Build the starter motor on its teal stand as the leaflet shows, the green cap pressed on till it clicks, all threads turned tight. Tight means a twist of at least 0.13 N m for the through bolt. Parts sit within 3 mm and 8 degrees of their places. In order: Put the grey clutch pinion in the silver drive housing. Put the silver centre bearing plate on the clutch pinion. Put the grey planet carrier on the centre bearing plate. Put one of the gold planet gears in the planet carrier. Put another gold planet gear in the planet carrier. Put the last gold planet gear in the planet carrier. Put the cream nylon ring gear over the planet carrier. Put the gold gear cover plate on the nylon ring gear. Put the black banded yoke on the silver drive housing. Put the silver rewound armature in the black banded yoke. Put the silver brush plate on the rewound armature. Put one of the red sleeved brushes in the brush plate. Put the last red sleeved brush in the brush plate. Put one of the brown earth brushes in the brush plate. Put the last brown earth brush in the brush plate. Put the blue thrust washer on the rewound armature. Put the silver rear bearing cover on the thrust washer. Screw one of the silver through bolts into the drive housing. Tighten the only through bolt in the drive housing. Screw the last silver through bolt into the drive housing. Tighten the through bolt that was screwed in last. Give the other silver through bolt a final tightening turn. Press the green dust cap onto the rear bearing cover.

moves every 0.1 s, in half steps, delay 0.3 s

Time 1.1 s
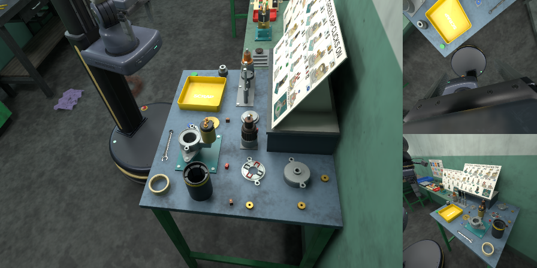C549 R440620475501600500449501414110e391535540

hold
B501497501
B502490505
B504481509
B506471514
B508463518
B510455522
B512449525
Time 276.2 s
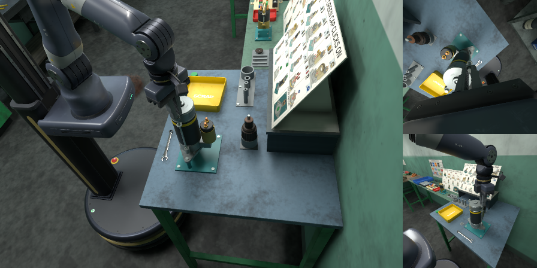C549 R470636386500600500428500431009e405541428

R499498501499610499500
R499498501499612499500
R499498501499610499500
R499498501499610499500
R499498501499612499500
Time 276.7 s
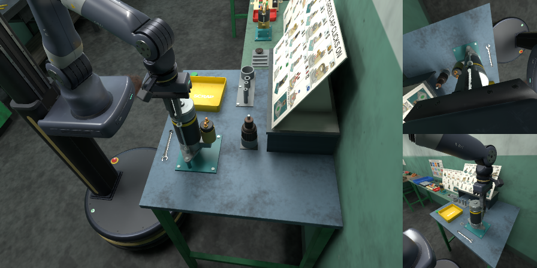C549 R470636386500600500404500529009e405541428

R499498501499610499500
R499498501499610499500
R500498500499612499500
R500498500499604499500
R500498500500562500500
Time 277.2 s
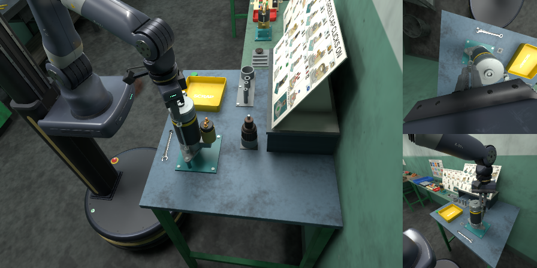C549 R469636387500600500476500597009e405541428

R500498500500522500500
hold
hold
R500498500500494500510
R500498500500488500507
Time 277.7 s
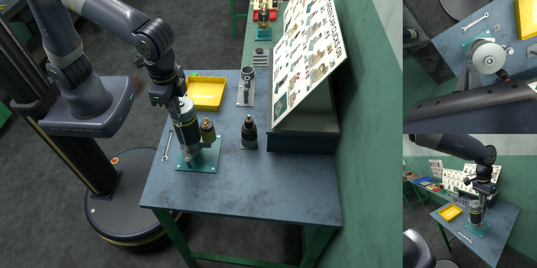C549 R469636387500600500536500593009e405541428

R499500501500472500500
R499500501500450500500
R497498500500424500500
R499498499500402500500
R499500499501392501500
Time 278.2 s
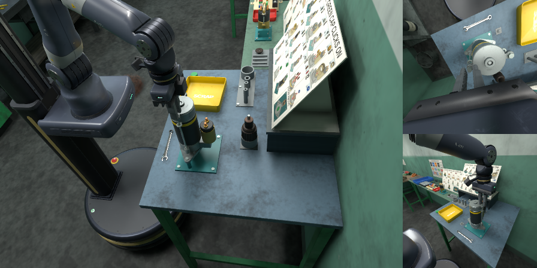C549 R470636387500600500521500598016e405541428

R499500501501390501500
R499500501503392500500
R499500499501392499500
R499500499500392500500
R499498501501390501500
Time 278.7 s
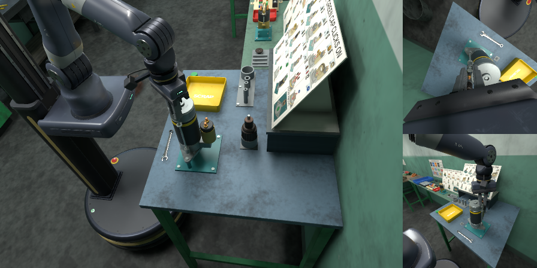C549 R470636387500600500433500574016e405541428

R499498501501390501500
R499500499501390501500
R499500499500392500500
R500500500500396500500
R499498501501420501500
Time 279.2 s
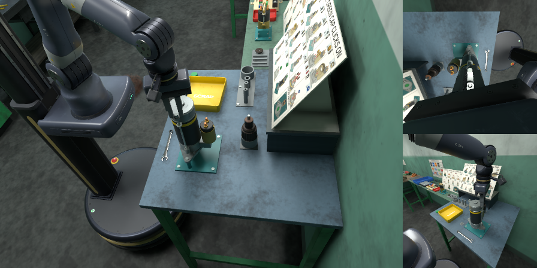C549 R470636387500600500400500490016e405541428

R499498501501450501500
R499500499500462500500
R499500499500464500500
R499498501500464500500
R499498501500460500500
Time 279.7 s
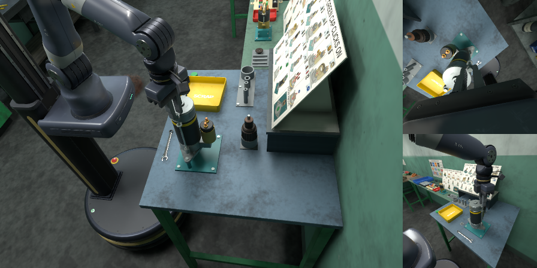C549 R470636387500600500441500419016e405541428

R497500500500434500500
R499500499501408501500
R500498500501394501500
R500500500503392500500
R499500501503390500500
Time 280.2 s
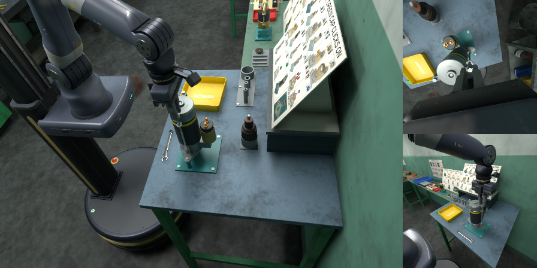C549 R470636387500600500478500403016e405541428

R497500500500392500500
R500498500500392500500
R500498500500396500500
R499500499500422500500
R497500500500448500500
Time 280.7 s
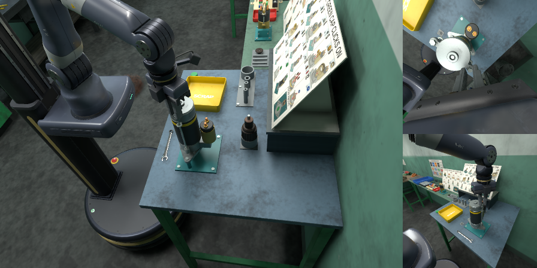C549 R470636387500600500578500438016e405541428

R499498501500462500500
R499498501500464500500
R499500499500464500500
R499500499500468500484
R500498500500476500500
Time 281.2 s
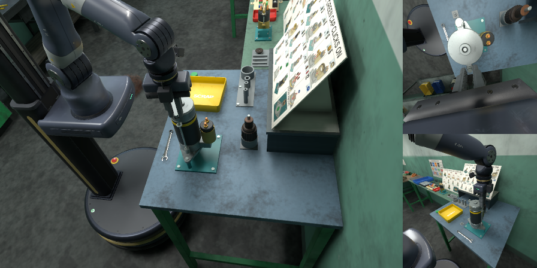C549 R470636387500600500600500493016e405541428

R499498501500486500500
R499498501500498500500
R499498501500510500500
R499498501500526500500
R499498501500544500500
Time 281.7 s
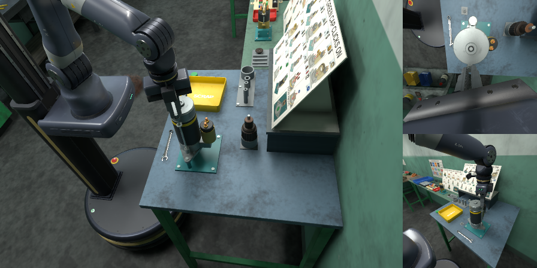C549 R470636387500600500599500516009e405541428

R499498501500572500500
R499498501500596500500
R499498501499608499500
R499498501499610499500
R499498501499610499500
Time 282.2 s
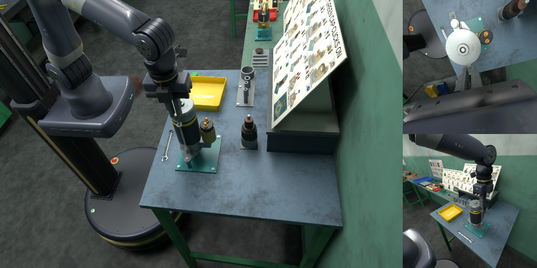C549 R470636387500600500596500471009e405541428

R499498501500610500500
R499498501500610500500
R499498501499610499500
R499498501499610499500
R499498501499610499500
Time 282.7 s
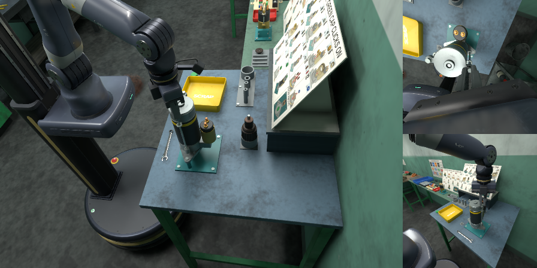C549 R470636387500600500523500403009e405541428

R499498501500612500500
R499498501500612500500
R499498501499610499500
R499498501499610499500
R499498501499612499500
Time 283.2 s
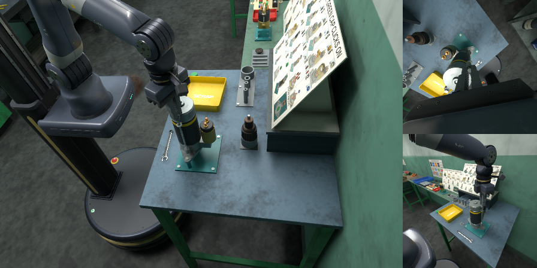C549 R470637387500600500427500431009e405541428

R499498501499610499500
R499498501499610499500
R499498501499608499500
R499498501499612499500
R499498501499612499500
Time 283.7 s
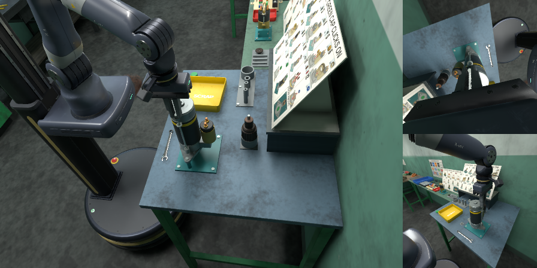C549 R470637387500600500404500528009e405541428

R499498501499612499500
R499498501499612499500
R499498501499608499500
R499498501499602499500
R499498501500566500500
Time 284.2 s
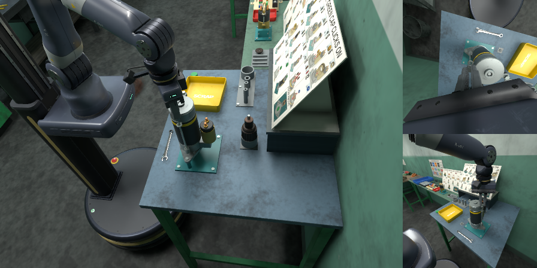C549 R470637387500600500477500597009e405541428

R500498500500522500500
hold
hold
R500498500500496500510
R499498501500488500507
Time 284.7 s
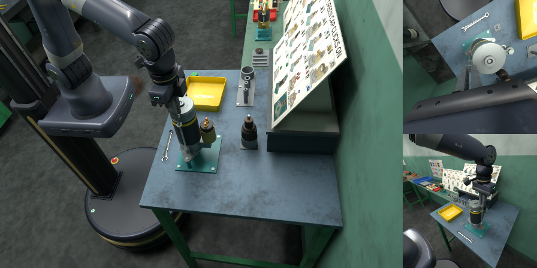C549 R470637387499600500536500593009e405541428

R499498501500472500500
R497498500501450499500
R499498499501424499500
R500500500500404500500
R500500500501394501500
R499500501501392501500
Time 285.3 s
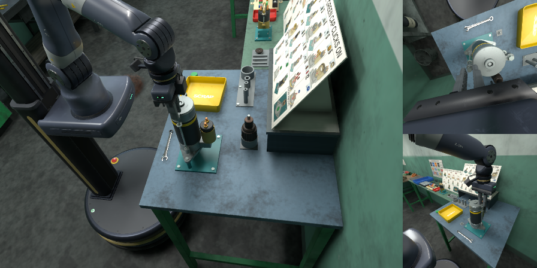C549 R470636387500600500514500599016e405541428

R497498500500390500500
R497498500500390500500
R499500499501388501500
R500500500501390501500
R500500500501392501500
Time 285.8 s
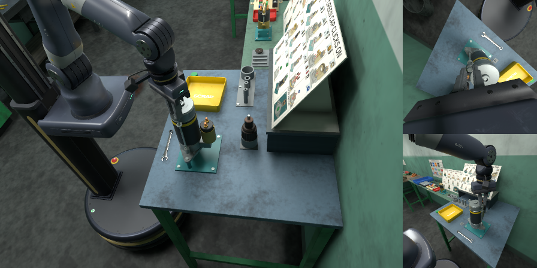C549 R470636387500600500426500568016e405541428

R499498501501390501500
R497498500503392500500
R499498499501390499500
R499500499500390500500
R499500501500392500500
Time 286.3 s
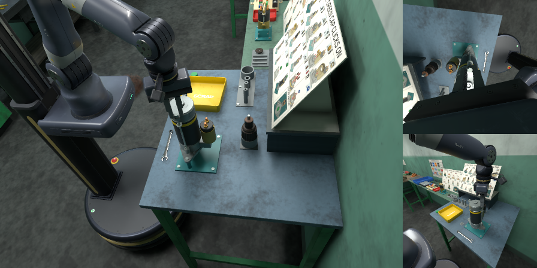C549 R470636387500600500404500471016e405541428

R499500501501392501500
R500498500501392501500
R500500500500392500500
R499500501500392500500
R497498500501392501500
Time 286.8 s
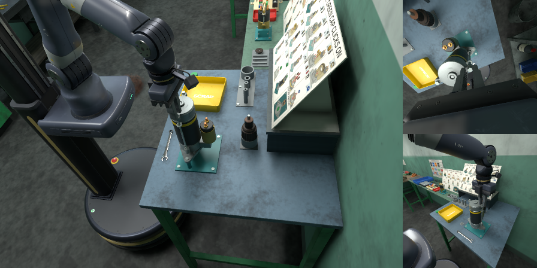C549 R470636387500600500477500403016e405541428

R499498499501392501500
R499500499500392500500
R500500500500392500500
R499498501501392501500
R499498501501400501484
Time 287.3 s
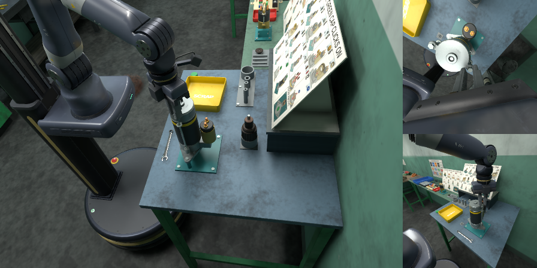C549 R470636387500600500571500430016e405541428

R499500499500434500500
R499500499500470500500
R500500500500496500500
R500500500500510500500
R500500500500524497500
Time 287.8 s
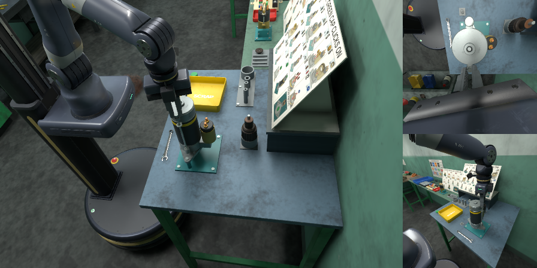C549 R470636387499600500600501509012e405541428

R500500500500542497500
R500500500500572500500
R499500499500598500500
R499500499499608499500
R499500499499612499500
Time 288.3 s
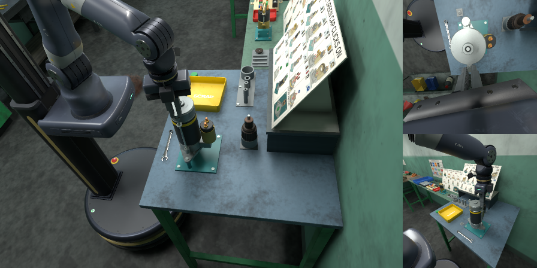C549 R470636387500600500600500497009e405541428

R497500500499610499500
R497500500500610500500
R497500500500610500500
R497498500499610501500
R499498501499610501500
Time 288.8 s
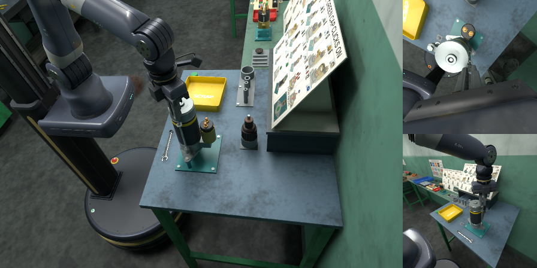C549 R470636387501600500552500415009e405541428

R499498501500612500500
R499498501499612499500
R499498501499610499500
R499498501499610499500
R499498501500608500500
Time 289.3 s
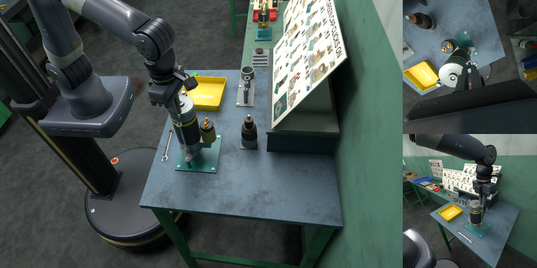C549 R470636386500600500452500412009e405541428

R499498501499610499500
R499498501499610499500
R499498501499610499500
R499498501500610497500
R499498501500610497500
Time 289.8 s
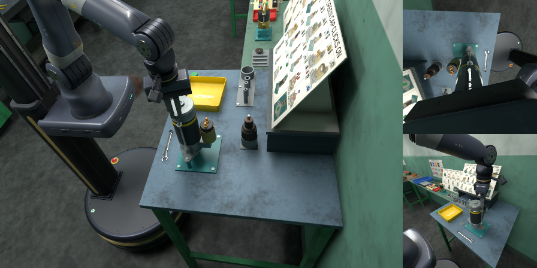C549 R470636386500600500400500498009e405541428

R499498501499612499500
R500498503500610500500
R500498503499610499500
R500498500499610499500
R500498500499602499500
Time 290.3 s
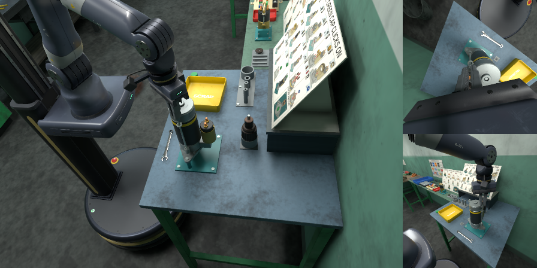C549 R469636386500600500448500585009e405541428

R500498500500564500500
R500498500500522500500
hold
hold
R500498500500496500510
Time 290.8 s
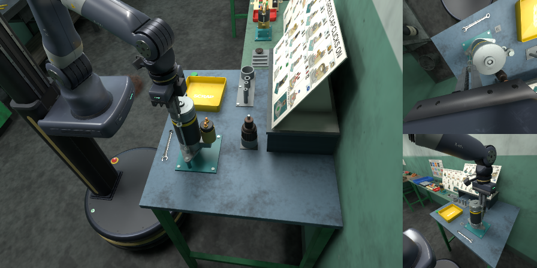C549 R469636387500600500534500594009e405541428

R500498500500488500507
R499500501500470500500
R499500501500450500500
R497498500500424500500
R499498499501402499500
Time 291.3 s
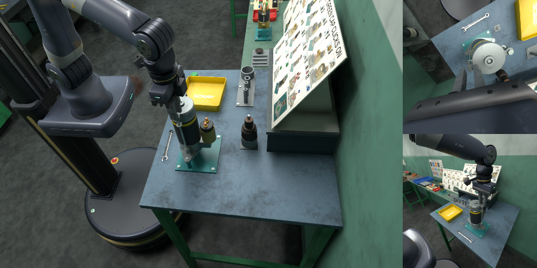C549 R470636387500600500532500595016e405541428

R499500499503394500500
R500500500501392501500
R499500501500392500500
R499500501500390500500
R497500500501390501500
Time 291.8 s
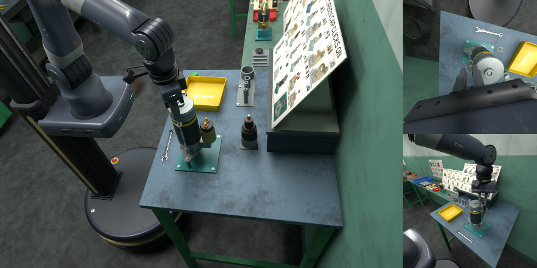C549 R470636387500600500459500591016e405541428

R499500499501392501500
R500498500500392500500
R500498500500390500500
R497500500501392501500
R497500500501392501500
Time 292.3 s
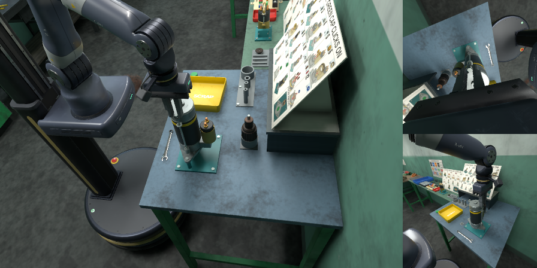C549 R470637387500600500401500512016e405541428

R500500500501390501500
R500500500501392501500
R499500501501392501500
R497498500503390500500
R499498499501392499500
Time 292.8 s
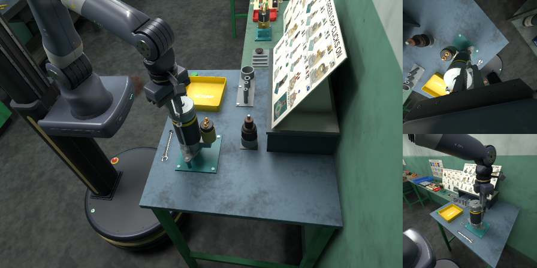C549 R470637387500600500439500421016e405541428

R499500499500392500500
R499500501500392500500
R499500501501390501500
R500498500501392501500
R500500500500392500500
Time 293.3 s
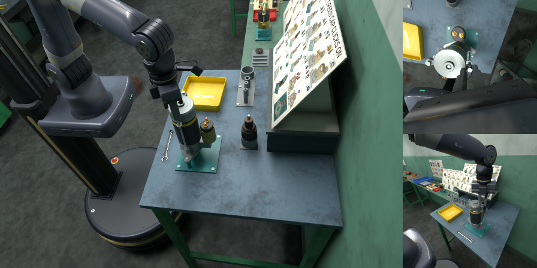C549 R470637387500600500536500407016e405541428

R497500500500390500500
R497500500500398500484
R500498500500432500500
R500498500500472500500
R500498500500496500500
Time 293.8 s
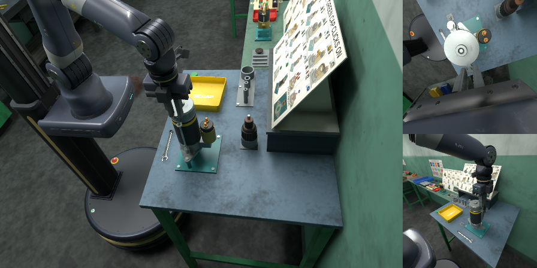C549 R470637387500600500599500484016e405541428

R500498500500508500500
R500498500500524500500
R500498500500544500500
R500498500499572499500
R499498499499598499500
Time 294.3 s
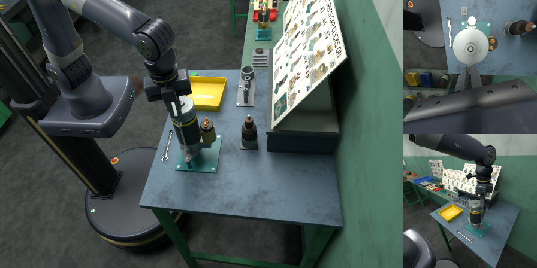C549 R470637387500600500599500512009e405541428

R499498499499610499500
R497498500499610499500
R497498500499610499500
R497498500500612500500
R499498501500610500500
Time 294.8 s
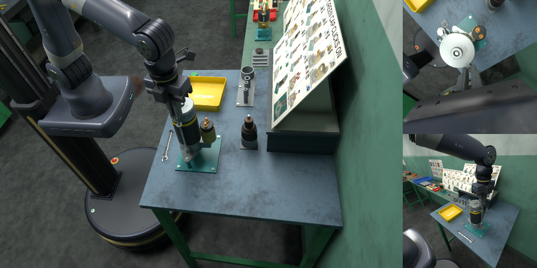C549 R470637387500600500582500443009e405541428

R499498501500610500500
R499498501499610499500
R499498501499610499500
R499498501499612499500
R499498501500612500500
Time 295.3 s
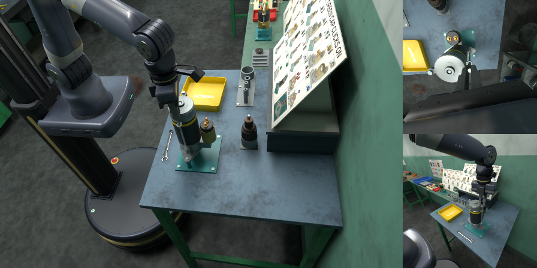C549 R470637387500600500492500400009e405541428

R499498501500610500500
R499498501499610499500
R499498501499610499500
R499498501499610499500
R499498501499610499500
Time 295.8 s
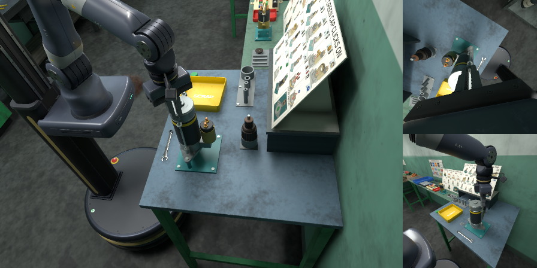C549 R470637386500600500410500457009e405541428

R499498501499612499500
R499498501499610499500
R500498503500610497500
R500498503499610499500
R499498501499610499500
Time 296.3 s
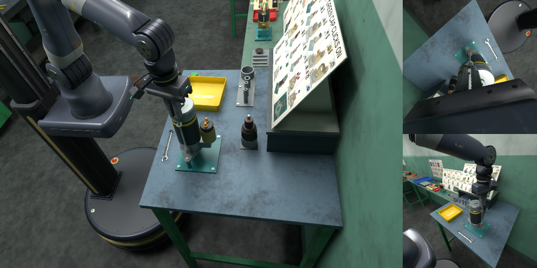C549 R470637386500600500418500557009e405541428

R500498500499612499500
R500498500499602499500
R500498500499562499500
R500498500500522500500
hold
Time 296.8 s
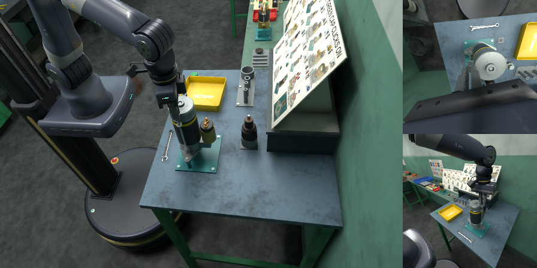C549 R469637387500600500509500600009e405541428

hold
R500498500499496499510
R500498500500488500507
R499498501500470500500
R499498501500450500500
